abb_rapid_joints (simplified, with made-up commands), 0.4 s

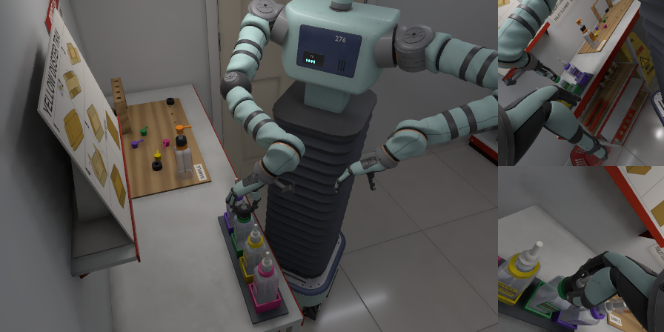R joints 72 6 -64 55 80 -130 160, 547 -24 172, 0 0 -100, 53 -85 0, 29, tips 12 19 104, 18 60 105, 3 60 105. L joints 65 85 -90 131 78 -30 14, 337 211 182, 0 0 -100, -50 87 0, 81, tips 13 10 103, 18 -89 104, 3 -90 105. Torso joints 402. Base. Camera 1122 280 879, -68 -35 -65, -47 89 1
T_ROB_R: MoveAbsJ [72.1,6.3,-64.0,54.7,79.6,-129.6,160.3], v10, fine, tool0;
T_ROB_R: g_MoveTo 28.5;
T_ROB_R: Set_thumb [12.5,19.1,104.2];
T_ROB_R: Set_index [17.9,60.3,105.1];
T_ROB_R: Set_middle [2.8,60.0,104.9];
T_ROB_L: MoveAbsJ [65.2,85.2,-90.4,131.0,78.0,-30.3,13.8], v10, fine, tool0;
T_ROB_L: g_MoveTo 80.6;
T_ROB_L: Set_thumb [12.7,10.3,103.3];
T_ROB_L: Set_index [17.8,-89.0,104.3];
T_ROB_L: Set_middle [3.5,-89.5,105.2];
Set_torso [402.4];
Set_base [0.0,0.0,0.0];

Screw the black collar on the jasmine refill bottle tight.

T_ROB_R: MoveAbsJ [71.2,10.0,-65.9,61.5,77.2,-125.3,153.0], v80, fine, tool0;
T_ROB_R: g_MoveTo 32.6;
T_ROB_R: Set_thumb [12.3,16.0,104.6];
T_ROB_R: Set_index [18.1,62.9,105.3];
T_ROB_R: Set_middle [2.8,62.4,105.2];
T_ROB_L: MoveAbsJ [65.2,85.1,-90.4,131.0,77.8,-30.4,14.0], v10, fine, tool0;
Set_base [0.1,0.1,0.0];
